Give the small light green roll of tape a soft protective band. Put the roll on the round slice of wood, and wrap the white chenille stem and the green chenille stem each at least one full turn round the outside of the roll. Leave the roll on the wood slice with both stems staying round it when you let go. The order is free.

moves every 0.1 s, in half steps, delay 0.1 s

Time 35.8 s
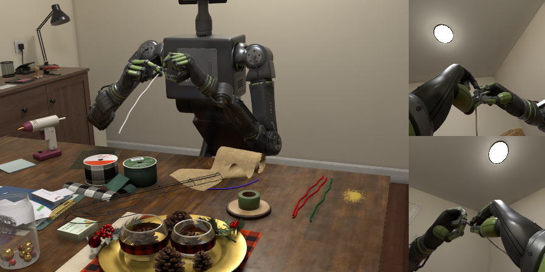C517 R460562635595499468492403477000t516538626i525552626m506552627r490542556l478542551e394618717 L463560640404500473501600500000t517463607i519451608m507455564r490458558l478459552e552639680

hold
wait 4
Lt501496499i501503499
Lt501503507i498493509m500502509
Lt500519516i499472518m499496534r500500502l500500501
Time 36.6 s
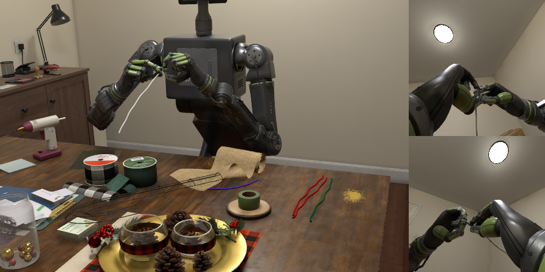C517 R460562635595499468492403477000t516538626i525552626m506552627r490543556l478542551e394618717 L463560640404500473501600500000t517464607i519451608m507455564r490458558l478459552e552639680

Lt498538517i502457518m499464557l501501502
Lt498541510i503457507m497440549r501503504l501502503
Li505473499m500444526r500501504l500501503
Lt499514498i503486497m503469504
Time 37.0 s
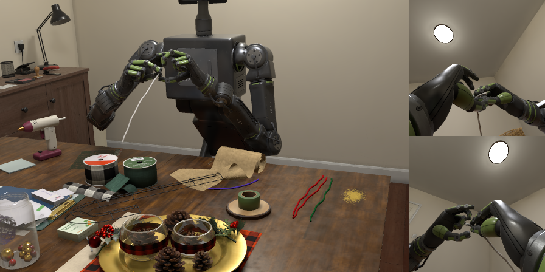C517 R460562635595499468492403477000t515539626i525551626m506552626r490543556l478542551e394618717 L463560640404500473501600500064t516497625i520409628m503427621r490458560l479460554e552639680

Lt499507498m502488499r500500502l500500502
Lt499504499i501497499r500500502
Lr500500502l501500502
Lr500500502
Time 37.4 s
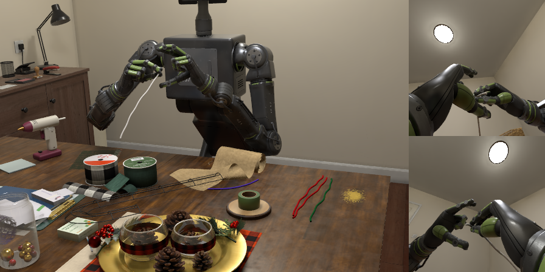C517 R460562635595499468492403478000t515539626i525551626m506552626r490543556l478542551e394618717 L463560640404500473501600500096t515512623i523395625m506394625r490459564l478461557e552639680

L504498500t500486501i500509500m500510500r500501502l501500502
L516498495t500488501i500511500m500513500
L530496491t500487501i500511500m500512500
L538496488t500488500i501510500m500512500
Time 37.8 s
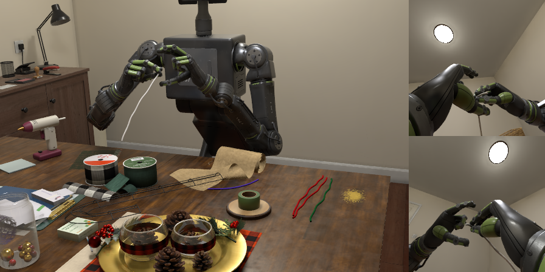C517 R460562635595499468492403478000t515539626i525551626m506552626r490543556l478542551e394618717 L464560640404500473501600500084t515502624i523405626m506402625r490460566l479461559e553639679

R501496503499500502500 L535500480500502500500t500487500i501512500m500512500
R499496506495496502500 L527504465500508500500t500488500i500511500m500512500
R494494511490492502500e508504493 L516506452502512501500t500489500i500511500m500512500
R494494512488490501500 L505508446501516503500t500490500i500512500m500512500
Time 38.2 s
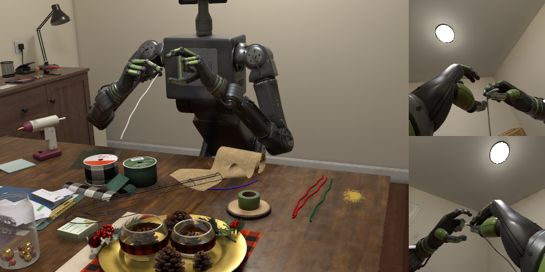C517 R460562636595500469493402479000t515539626i525551626m506552626r490543556l478542551e394618717 L471560635403501475501600500056t515488624i524418626m506417625r490460566l479461559e562636676

R493492514486488502500 L496508446499518502500t500491500i500505500m500510500
R491490518483486502500 L494506447500518500500t500498500i500505500m500505500
R490490520482484504500 L492508446500518500500t500497500m500503500
R493490519483482502500 L492508446500520500500t500498499i500504499r500500499
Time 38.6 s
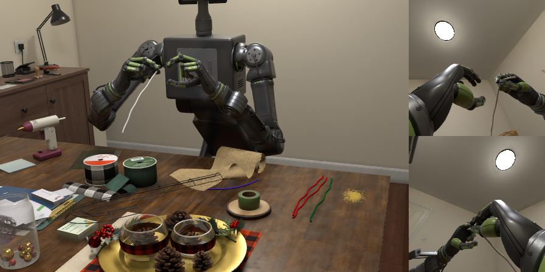C517 R458561639597498477495401489000t515539626i525551626m506552626r490543556l478542551e395618714 L471563623401500488500600500035t515478625i524427626m506429625r490460566l479461559e553636671

R493490519483484502500 L492508446500520500500t500498500i500501500r500499500
R493492519483486502500 L492508446500518500500e480470451
R492490516483486502500 L491508448500516500500e487466451
R494490515486486502500 L489506447500514500500e483464451
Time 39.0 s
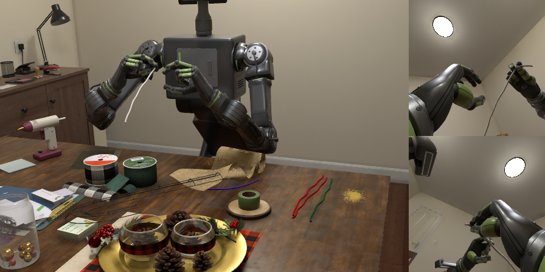C517 R456559643600498491498400503000t515539626i525551626m506552626r490543556l478542551e396615709 L468565609400500505500600500031t515476625i524430626m506430625r490459566l479461559e545628659

R494492515487488502500 L486504450500512500500
R495494513487490502500 L482504452500510500500
R495492513490490502500 L480502456500506500500
R496492512492492503500 L479500462
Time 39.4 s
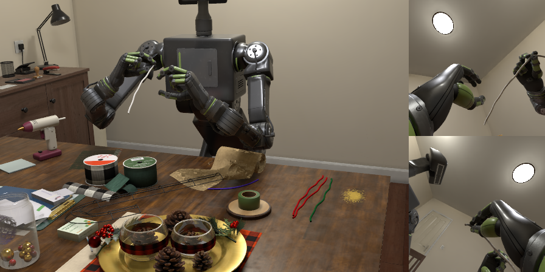C517 R455558646600499499499401512000t515539626i525551626m506552626r490543556l478542551e396613707 L466567600401500513500600500031t515476625i524430626m506430625r490459566l479461560e540623651

R498494508493494501500 L481498467
L482496470
R501498503 L484496474
L487498477
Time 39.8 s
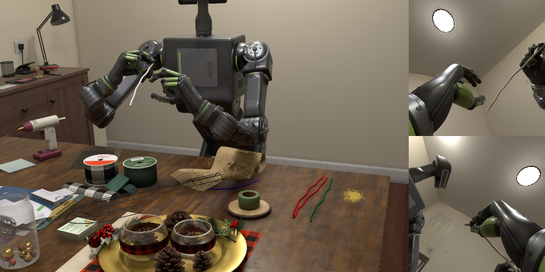C517 R454557647600500503499401516000t515539626i525551626m506552626r490543556l478542551e397612705 L461567591401500514500600500031t515476625i524430626m506430625r490459566l479461560e535616646

L490498484
L495498493
hold
hold
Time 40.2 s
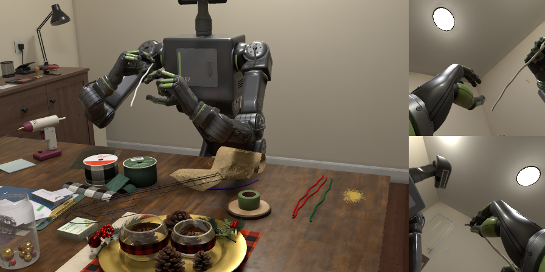C517 R454557648600499503499401516000t515539626i525551626m506552626r490543556l478542551e397612705 L459567587401500514500600500031t515476625i524430626m506430625r490459566l479461560e532612643

hold
hold
hold
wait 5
L495506506510502498500
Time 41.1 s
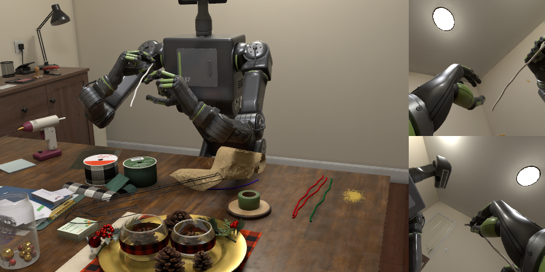C517 R454557648600499503499401516000t515539626i525551626m506552626r490543556l478542551e397612705 L459567587401500514500600500031t515476625i524430626m506430625r490459566l479461560e532612644

L488516510522502496500
L482522513532502494500
L479526514539502495500e512534529
L479528514540502496500
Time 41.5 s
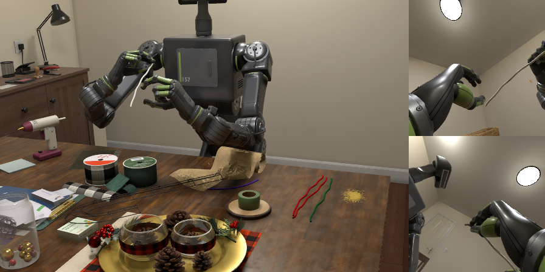C517 R454557648600499503499401516000t515539626i525551626m506552626r490543556l478542551e397612705 L456571589401501515503598519031t515476625i524430626m506430625r490459566l479461560e533617647

L477528513537502494500
L476518512525502495500
L475510509514500498500
L477502506507500499500
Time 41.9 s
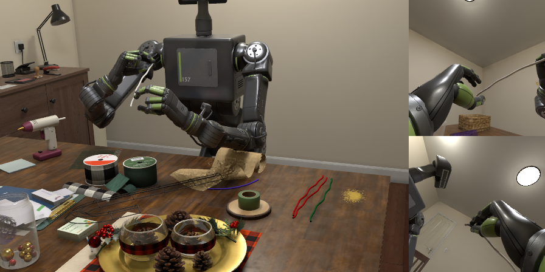C517 R454557648600500503499401516000t515539626i525551626m506552626r490543556l478542551e397612705 L450576592401500516507591541031t515476625i524430626m506430625r490459566l479461560e535622652

L481500506
L491498504
hold
hold
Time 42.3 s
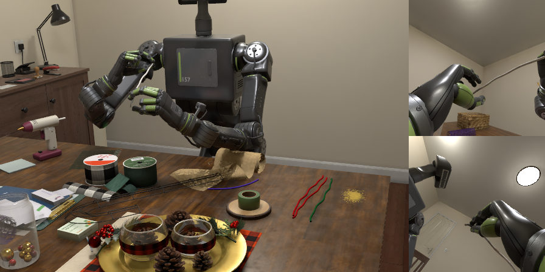C517 R454557648600499503499401516000t515539626i525551626m506552626r490543556l478542551e397612705 L447577592401500516507590543031t515476625i524430626m506430625r490459566l479461560e533623653

Lt500495500i500506500m500505500
hold
Lt500495500i500506500m500505500
Lt500495500i500506500m500505500
Lt500495500i500506500m500505500
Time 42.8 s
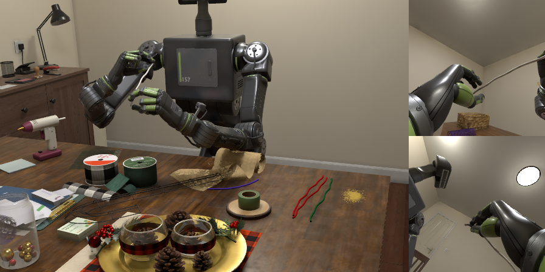C517 R454557648600499503499401516000t515539626i525551626m506552626r490543556l478542551e397612705 L447577592401500516507590543021t515471625i524436626m506436625r490459566l479461560e533623653

Lt500495500i500507500m500505500
Lt500495500i500507500m500505500
Lt500495500i500507500m500505500
Lt500495500i500507499m500505500
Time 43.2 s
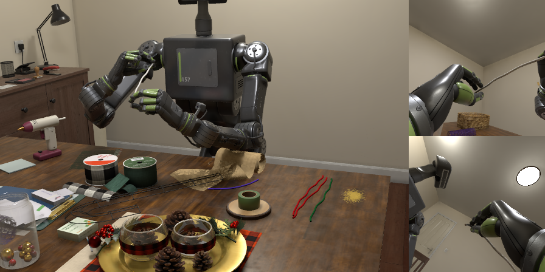C517 R454557648600499503499401516000t515539626i525551626m506552626r490543556l478542551e397612705 L447577592401500516507590543007t515465625i524444626m506442625r490459566l479461560e533623653

Lt500495500m500505500
Lt499494500i499506499m500505500
Lt500493500m500506500
Lt500491499m500506499
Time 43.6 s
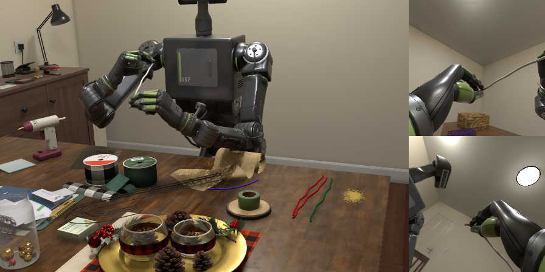C517 R454557648600499503499401516000t515539626i525551626m506552626r490543556l478542551e397612705 L447577592401500516507590543001t515463626i525448626m506447626r490459566l479461560e533623653

Lt500494498i499503499m500503499
Lt500489496i499505498m500504497r500500499l500500499
Lt501485495i498507498m500506497r500500497l500500497
hold
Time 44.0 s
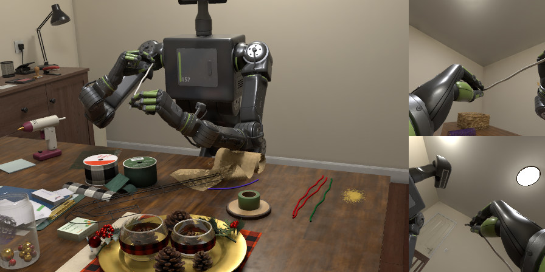C517 R454557648600499503499401516000t515539626i525551626m506552626r490543556l478542551e397612705 L447577592401500516507590543000t515462626i525450626m506449626r490459566l479461559e533623653

Lm499506497r500500497
Lr500500497l501499498
Ll501499498
Lr500500497l501499498
R501498503495500502500 L502496501r500500497l500500498
R502504505475502505500 L502490501510500498500l500500498
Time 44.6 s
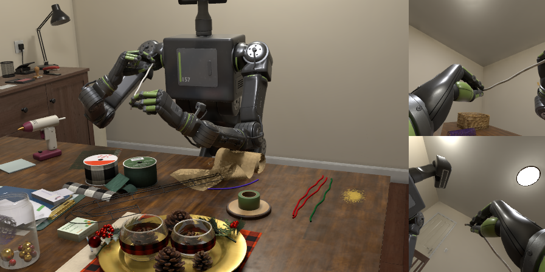C517 R454557648600499503499401516000t515539626i525551626m506552626r490543556l478542551e397612705 L447577592401500516507590543000t515462626i524450626m506449626r490459561l479460555e533623653

R503508506455502508500 L502482501522500496500r500499497l500500498
R504514509445504510500 L504476502524500497500l500499498
R506518510441506510500 L506470505520500497500
R505520512438508506500 L506464510518500496500r499499499l500499499
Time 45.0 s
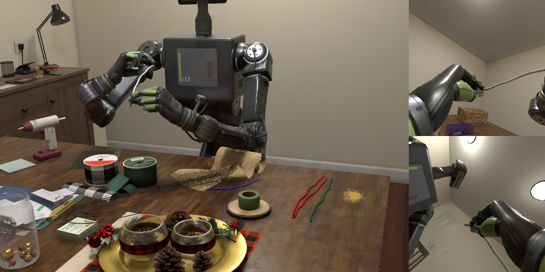C517 R454560649600506499506413549000t515539626i525551626m506552626r490543556l478542551e399609699 L447573592401500516509583555000t515462626i524450626m506449626r490459557l479459552e538622652

R505522512436508505500 L508458515515500497500
R505524512435510504500 L510456519514500498500r500499499e551476475
R504524509432508501500 L511454522514498498500r500499499
R505522507430506500500 L511454526515498497500
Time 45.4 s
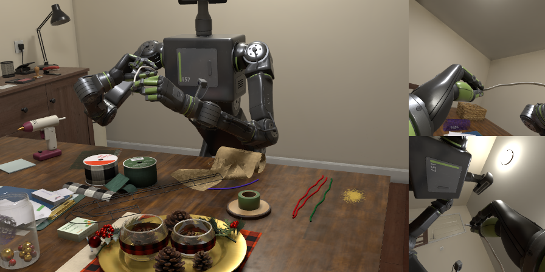C517 R455565650599507490512441580000t515539626i525551626m506552626r490543556l478542551e400608697 L448566595401501516511576564000t515462626i524450626m506449626r490458557l478458551e546619648

R506518505429504501500 L511456531520500497500
R504510505426500504500e489474487 L514462534526500498500
R504504502427498507500e465454493 L516472535531500496500e592368453
R500498500423498509500e450438501 L516478533539500494500e576362467
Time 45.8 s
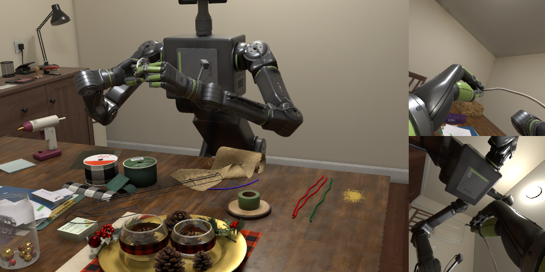C517 R456569651599500485515491598000t515539626i525551626m506552626r490543556l478542551e401606695 L451557601401500515512565575000t515461626i524450626m506449626r490457556l478458551e565602638

R498494499418498511500e446432508 L516484535545498492500e558368480
R496494498425498510500e453438512 L516490531542498493500e540392492
R497494496439500509500e467456512 L511494526535498493500e524416497
R498494495449500507500 L508494524529500492500e516414499
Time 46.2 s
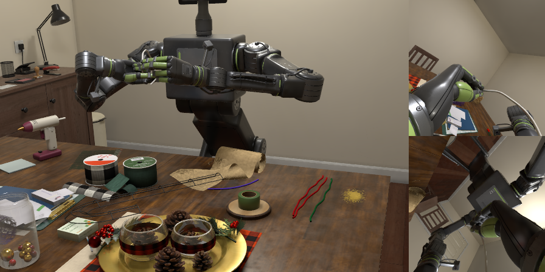C517 R456569650599500487512548587000t515539626i525551626m506552626r490543556l478542551e390592696 L455553607401499514512539591000t515461626i524450625m506449626r490457556l478458551e579575633

R497496494452498506500 L506496523528500494500e509394505
R497494494452498506500 L508494524527500496500e502376513
R497494492452500506500 L508496524527500496500e495364522
R497494489450500505500 L506496523528500494500e485362533
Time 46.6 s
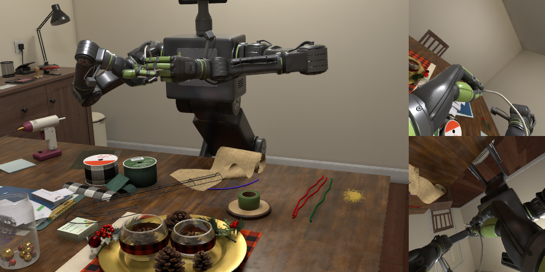C517 R455568648599500488508577563000t515539626i525551626m506552626r490543556l478542551e387589697 L457553612401500513513517598000t515461626i524451625m506449626r490457556l478458551e581553635

R496494487445500505500 L506496523531500493500e474360545
R494494481433500508500 L507502526538500493500e461356561
R494492477423500509500 L508502529544500494500e456366572
R493490474418502509500 L508506529547500493500e464402565
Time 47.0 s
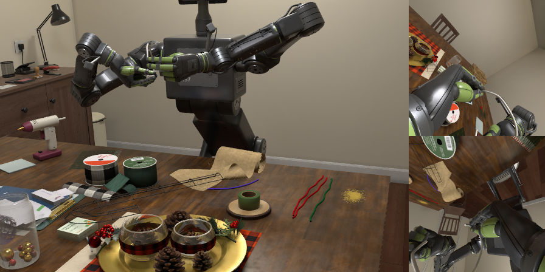C517 R454567644599500488503597524000t515539626i525551626m506552626r490543556l478542551e386590699 L459553617401500513513492599000t515461626i524451625m506449626r490457556l478458551e576523644

R496490473416504510500 L504510527547504495500e485450542
R500488473415506512500 L500512525548508494500e501478523
R501486476418510514500 L501510523548510491500e510490516
R500484482420516515500 L505506525546512490500e517498511
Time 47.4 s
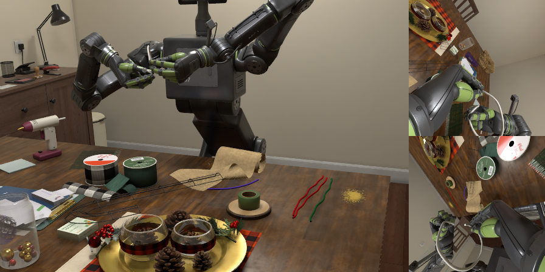C517 R453565638599500486495592462000t515539626i525551626m506552626r490543556l478542551e385596704 L460555623401499516514457589000t515461626i524451625m506449626r490457556l478458551e572509654

R500484487425520515500 L504510522544518489500e526520493
R501484489425522518500 L502510517542522488500e531546471
R500484491429524519500 L503514511540524487500e531566458
R499484493434524522500 L503512508538524488500e522572453
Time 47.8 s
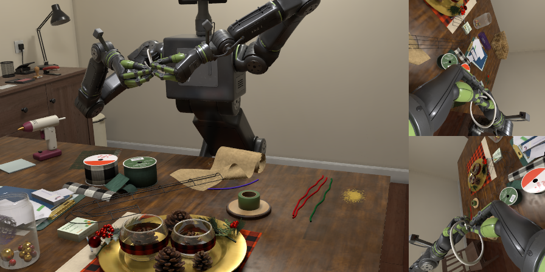C517 R453562634596500473477554419000t515539626i525551626m506552626r490543556l478542551e386605712 L460558628404500528519429568000t515459625i524452625m506449626r490457556l478458551e577513653

R498486495438524524500 L503512508534524486500e512570455
R499486497442522524500e529546522 L503510508532522485500e502564458
R500488500453518521500e531542514 L503508508527520487500e494550468
R499492502474510511500 L502504505514512491500e493524483
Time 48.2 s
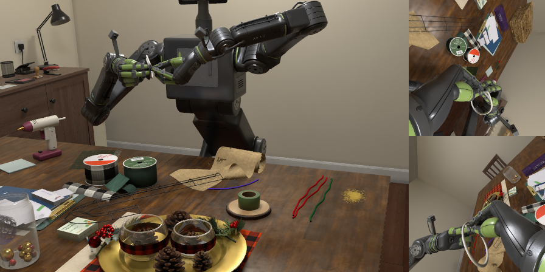C517 R452559632590500456456506410000t515539626i525551626m506552626r490543556l478542551e390614718 L461561629410500543520412542000t515457625i524452625m506450625r490457556l478458551e580528643

L500500504504504497500
R501498503
hold
hold
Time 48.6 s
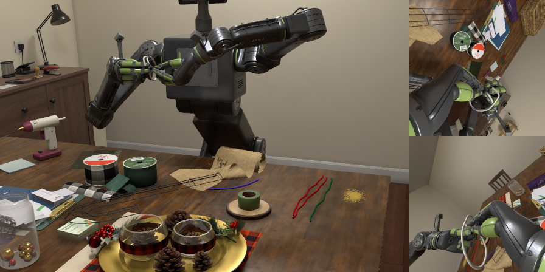C517 R452558632588500452452493412000t515539626i525551626m506552626r490543556l478542551e392617719 L461561630412500548519408535000t515457625i524452625m506450625r490457556l478458551e580531641

Lt501496499i499499500m500500499r500500501l500500501
L499498502t500498499r500501504l501501503
R499498502 Lr500502506l501502505
Lt501496498i500502499
R499498502 Lt501495498i500502499m500502499
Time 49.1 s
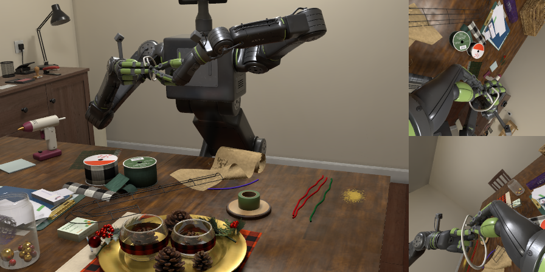C517 R452558632588500452452494412000t515539626i525551626m506552626r490543556l478542551e392617719 L461561630412500548519408535000t515458625i523449626m506449625r490459560l479459554e580531641

Lt501494498
Lr500500499l500500499
L504496500488500505500t501498499i499500500m501500500r500499500l500499500e511510501
L512494499471500512500t500505500i500493500m500494500r500500502l500500502e526524502
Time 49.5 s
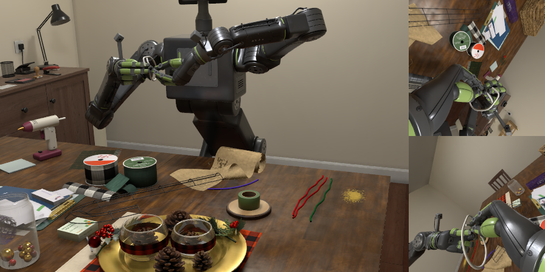C517 R452558631588500452452494412000t515539626i525551626m506552626r490543556l478542551e392617719 L461561630412500548519409536000t515457624i524450625m506449625r490459562l479460556e580531641

L516490499457500518500t500512500i500488500m500488500r500500502l500500502e536530505
L513488500446498521500t500513500i501491499m500488500r500500502e530516511
L510488503435498525500i500491500r500500502l500500502e527498518
L506488505429500528500m500496500e517474524
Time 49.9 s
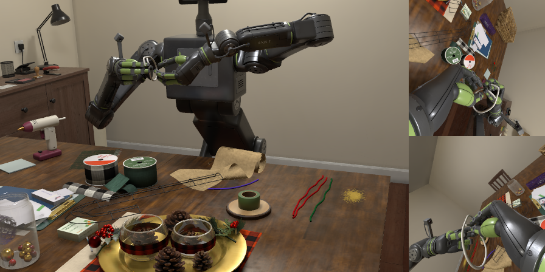C517 R452558631588500452452494412000t515539626i525551626m506552626r490543556l478542551e392617719 L464560629412505547531431565015t515468624i524440625m506438625r490459564l478460558e586535643

R499498502 L503486508426500529500
L502486510425500531500r500501501l501501501e477424531
L503484511422500534500e482466509
L503486508416498535500e498530478
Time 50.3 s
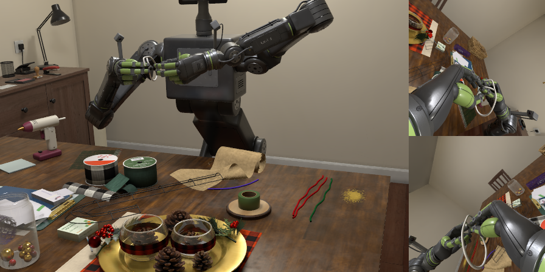C517 R452558632588500452452494412000t515539626i525551626m506552626r490543556l478542551e392617719 L464557631411510544542485589021t515471624i524435625m506435625r490460566l479461560e586524649

L501486507414498536500e511580458
L500484509410498539500e513610453
L500484509410498539500e503608459
L499484511413498538500
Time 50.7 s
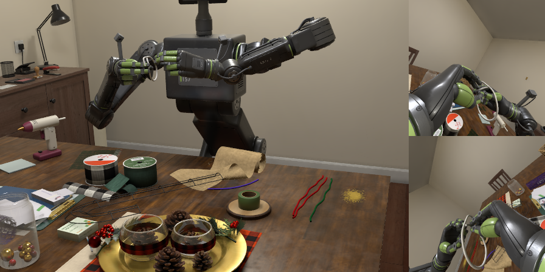C517 R452558631588500452452494412000t515539626i525551626m506552626r490543556l478542551e392617719 L464555632407511536536554576021t515471624i524435625m506435625r490460566l479461560e586538642

L498484512416498535500
L495486513420500533500
L496490512425500531500e464510479
L497490510433500528500e466504482
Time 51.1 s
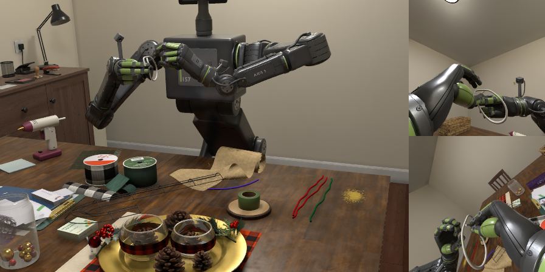C517 R452558631588500452452494412000t515539626i525551626m506552626r490543556l478542551e392617718 L464552634404507529516595528021t515471624i524435625m506435625r490460566l479461560e582549636

L497492510443500522500e471500487
L497492510454500519500e476500490
L498492508466500514500e483498493
L500496504483500507500
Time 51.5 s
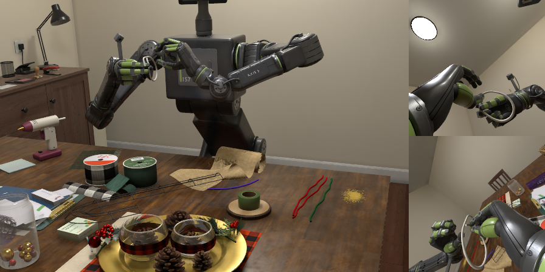C517 R452558631588500452452494412000t515539626i525551626m506552626r490543556l478542551e392617719 L463551636404503527499599488021t515471624i524435625m506435625r490460566l479461560e576549633

hold
hold
L493498505
L485498508
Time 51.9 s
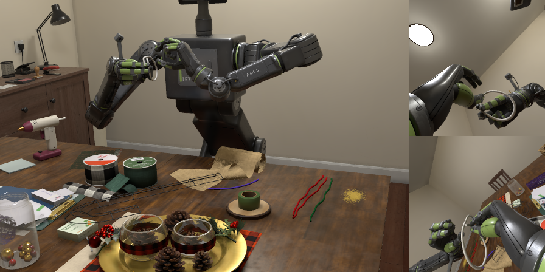C517 R452558631588500452452494412000t515539626i525551626m506552626r490543556l478542551e392617719 L462550636404502526498599484021t515471624i524435625m506435625r490460566l479461560e574549632

L479500509
L477502510
L479502509
L481500510
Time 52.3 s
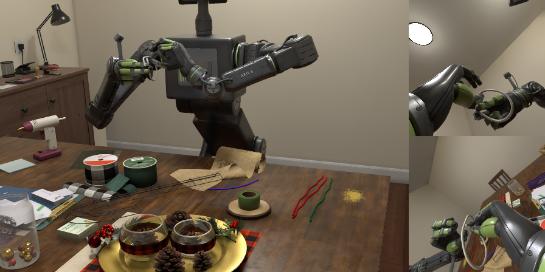C517 R452558631588500452452494412000t515539626i525551626m506552626r490543556l478542551e392617719 L458551638404502527498599484021t515471624i524435625m506435625r490460566l479461560e571550631

L484498510
L487498507
L493500505
hold
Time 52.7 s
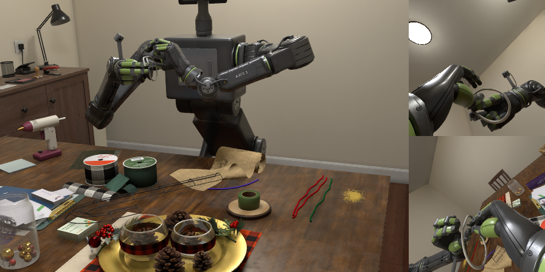C517 R452558631588500452452494412000t515539626i525551626m506552626r490543556l478542551e392617719 L455551639404502527498599484021t515471624i524435625m506435625r490460566l479461560e568550630

hold
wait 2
Lt500496500i500504500m500504500
hold
Li500504500m500504500
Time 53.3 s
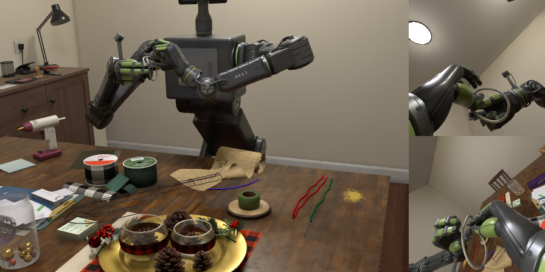C517 R452558631588500452452494412000t515539626i525551626m506552626r490543556l478542551e392617719 L455551639404502527498599484017t515469624i524437625m506437625r490460566l479461560e568550630

Lt500497500i500505500m500504500
Lt500497500m500504500
Lt500497500i500505500m500504500
Lt500497500i500505500m500504500
